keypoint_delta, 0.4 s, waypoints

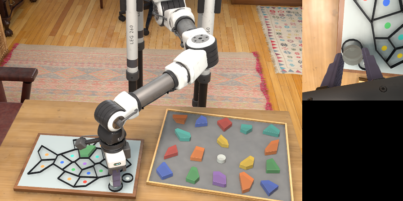R -102 891 831, 0 100 0, -26 0 96, 33. Base. Camera 946, 0 60 80, 100 0 0

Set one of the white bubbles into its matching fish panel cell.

R498513498501500510504499494
